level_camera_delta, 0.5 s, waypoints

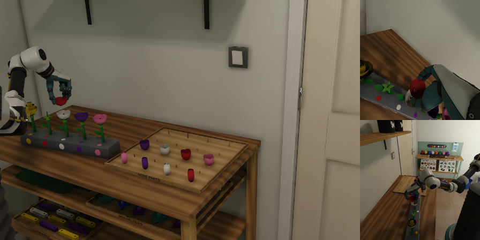R -520 479 1520, 0 100 0, 45 0 90, 50, tips 15 14 124, 23 79 125, 6 79 125, -10 41 60, -22 41 54. Base. Camera 693, -2 37 93, 100 5 0

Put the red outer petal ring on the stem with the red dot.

R434510518501496500485t501506499i500497500m500498500r500500500l501499501 B500500500
